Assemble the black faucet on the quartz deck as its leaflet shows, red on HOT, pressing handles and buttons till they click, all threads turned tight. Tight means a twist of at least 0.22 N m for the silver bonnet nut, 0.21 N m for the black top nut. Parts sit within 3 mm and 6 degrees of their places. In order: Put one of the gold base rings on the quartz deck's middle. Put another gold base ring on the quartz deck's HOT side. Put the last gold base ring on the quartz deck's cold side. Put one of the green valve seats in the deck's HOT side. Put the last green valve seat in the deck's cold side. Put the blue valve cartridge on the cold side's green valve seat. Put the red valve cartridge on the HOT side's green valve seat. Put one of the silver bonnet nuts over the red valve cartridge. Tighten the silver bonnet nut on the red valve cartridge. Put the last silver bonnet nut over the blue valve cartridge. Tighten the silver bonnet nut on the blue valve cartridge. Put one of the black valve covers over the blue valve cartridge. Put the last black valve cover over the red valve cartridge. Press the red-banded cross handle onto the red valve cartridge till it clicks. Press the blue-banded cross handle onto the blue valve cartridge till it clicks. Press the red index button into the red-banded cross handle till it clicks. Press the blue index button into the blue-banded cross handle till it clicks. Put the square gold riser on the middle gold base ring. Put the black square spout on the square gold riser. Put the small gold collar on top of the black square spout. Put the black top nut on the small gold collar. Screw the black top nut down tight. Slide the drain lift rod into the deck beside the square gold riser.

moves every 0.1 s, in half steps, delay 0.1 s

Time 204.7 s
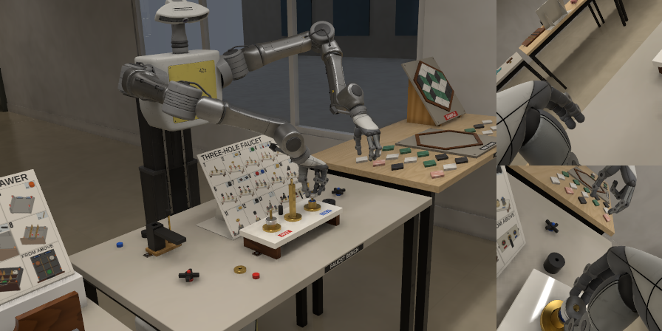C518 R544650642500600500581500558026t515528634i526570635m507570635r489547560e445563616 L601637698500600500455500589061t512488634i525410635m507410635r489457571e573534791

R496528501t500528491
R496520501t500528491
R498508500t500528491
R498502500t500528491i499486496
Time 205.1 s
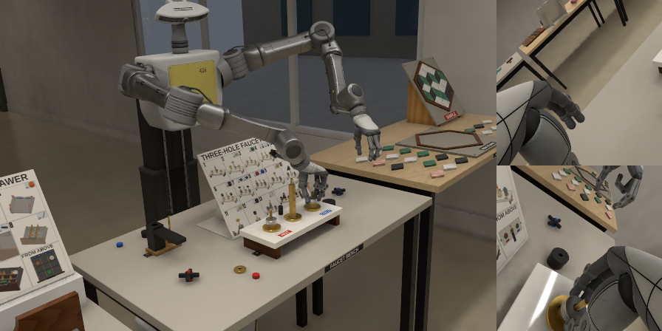C518 R544655642500600500581500558026t515527634i526570635m507570635r489547560e446567617 L601637698500600500455500589061t512488634i525410635m507410635r489457571e573534791

Rt500528491
Rt500528491
Rt500529490
R498502500498512500500t502539484i496481493m499482492e511488504
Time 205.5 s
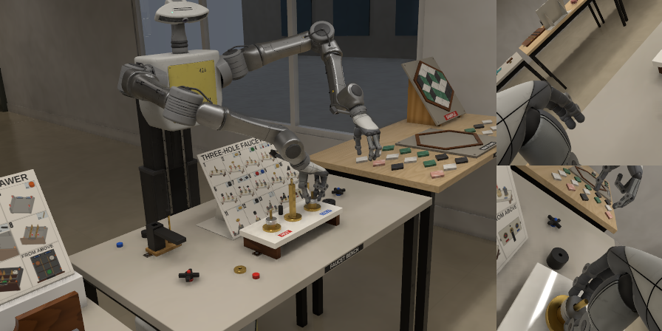C518 R544655642500600500581500558026t515527634i527570635m507569635r489547560e446567617 L601637698500600500455500589061t512488634i525410635m507410635r489457571e573534790

R498502500498530500500t503541483m499481492e520446509
R498502498500540500500t503541483e522444511
R496500501500540500500t503540483i496480493e500492498
R495502505500546500500t503541482m499483492e467558481
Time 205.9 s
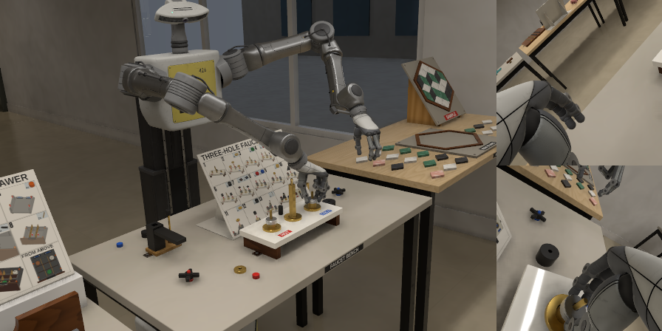C518 R544655641499600499592501539025t515528634i527570635m506568635r489547560e448558618 L601637698500600500455500589061t512488634i525410635m507410635r489457571e573534790

R494504503502564500500t503541483
R496502501502580498500t503541482m500483492
R498500500500590498500t503540483
R498500502498594498500t503540483
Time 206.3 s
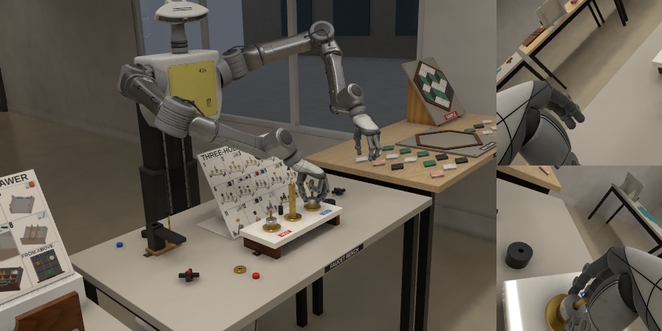C518 R544655641499600500599501489024t515529634i528570636m505567635r489547560e440574614 L600637698500600500455500589061t512488634i525410635m507410635r489457571e573534790

R500500502498594498500t503540483i495479492e530554536
R500500500500596498500t503540482
R500500500500594498500t503540483
R500500500498588500500t503540483m500485493e558532557
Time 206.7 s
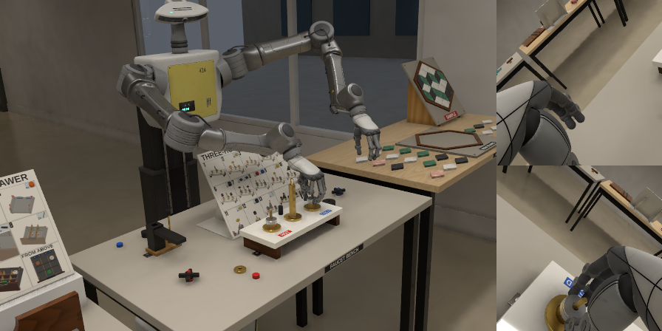C518 R543656641500600501568501427024t515528634i528570635m506567635r489547560e444587621 L601637698500600500455500589061t512488634i525410635m507410635r489457571e573534790

R500500500498556500500t503540483
R500498500498520500500t503540483
R500498498498504500500t503541483
Rt503541483
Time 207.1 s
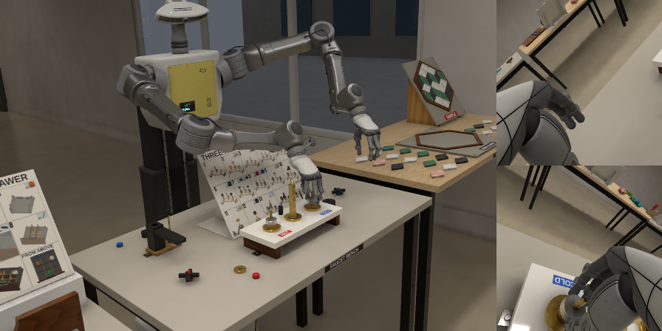C518 R543656641500600500541500409024t515528634i527569635m506567635r489547560e451592628 L601637698500600500455500589061t512488634i525410635m507410635r489457571e573534790

Rt503540483
Rt503541482e514472500
Rt503541482e521444494
Rt503541483e526434496
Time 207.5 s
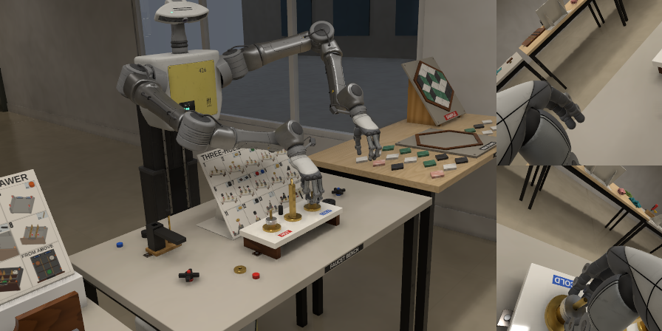C518 R543656641500600500541500409024t515528634i527569635m506567635r489547560e452589628 L601637698500600500455500589061t512488634i525410635m507410635r489457571e573534790

R502498498t503540482e526436500
Rt503540482e519460503
Rt503540482
Rt503540483
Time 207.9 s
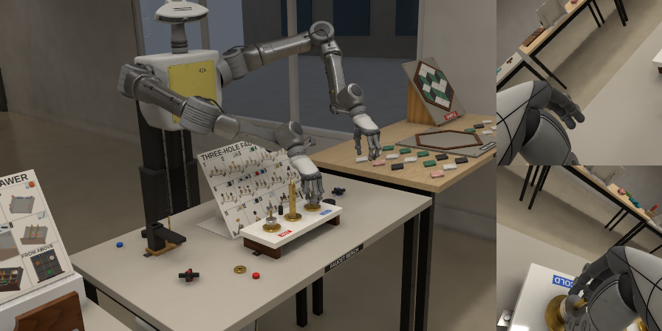C518 R543656641500600500541500409024t515528634i527569635m506567635r489547560e456577626 L601637698500600500455500589061t512488634i525410635m507410635r489457571e573534790

Rt503540483
Rt503541483
Rt502532489i496484495m500489495
Rt500511498i499495499m500496499
Rt500499500i500501500m500501500
hold
Ri500501500m500501500
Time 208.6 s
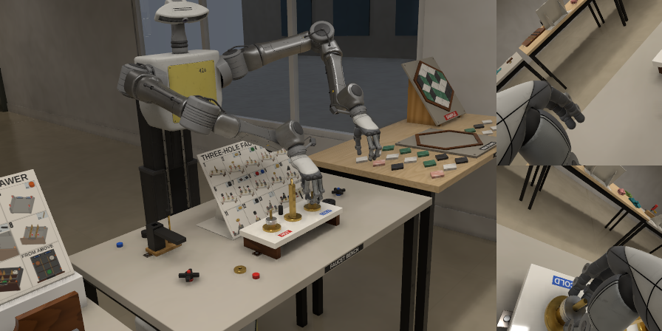C518 R544655641500600500541500409028t514525634i527570635m506568635r489547560e456577626 L601637698500600500455500589061t512488634i525410635m507410635r489457571e573534790

R498500500t500501500i500502500m500501500
Rt500500499i500503500m500503500
Rt500497499i500507500m500509500r500499503
Rt499496500i499507500m501511500r500497506
